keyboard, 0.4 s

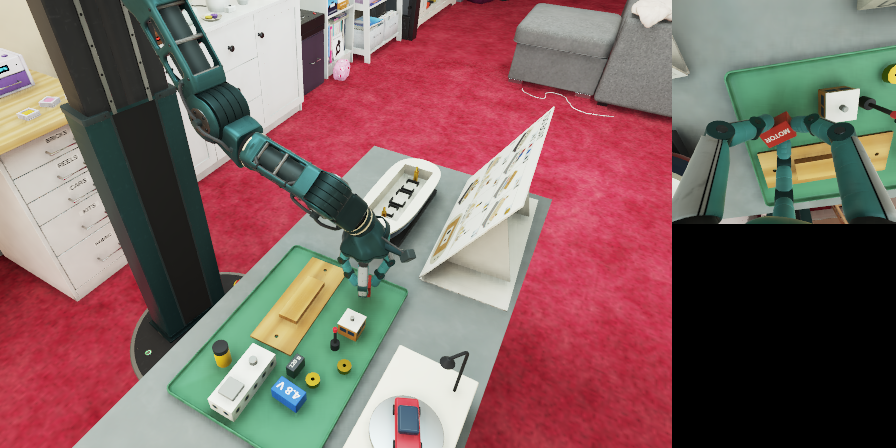R 63 680 597, 3 100 -8, -92 0 -39, 24, tips 0 -23 152, 16 9 151, -18 10 152. Base. Camera 1516, 1 66 75, 100 -1 0

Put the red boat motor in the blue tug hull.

> d10 r29 w16 k13 q29 l2 x15 thumb 0 2 -1 index -1 -1 -1 middle 1 -1 0
